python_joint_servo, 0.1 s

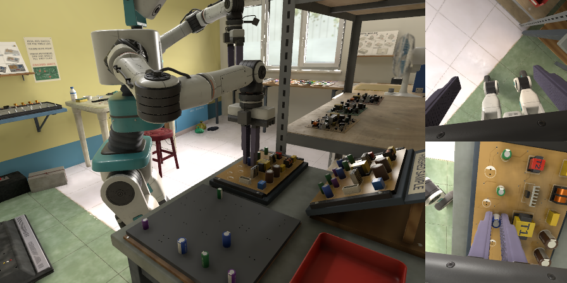R joints 49 71 -51 116 -101 95 -1, 387 -352 898, 0 0 -100, 66 -75 0, 14. L joints 119 17 -96 86 118 -95 69, 439 39 1119, 0 0 -100, 0 -100 0, 128. Torso joints 374. Base. Camera 170 -1041 1217, 14 93 -34, 99 -16 -4
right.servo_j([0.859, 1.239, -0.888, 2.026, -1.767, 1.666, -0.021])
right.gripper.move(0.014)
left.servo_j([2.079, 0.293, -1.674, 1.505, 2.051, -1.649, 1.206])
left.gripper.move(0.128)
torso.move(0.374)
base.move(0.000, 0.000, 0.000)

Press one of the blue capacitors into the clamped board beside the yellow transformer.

right.gripper.move(0.029)
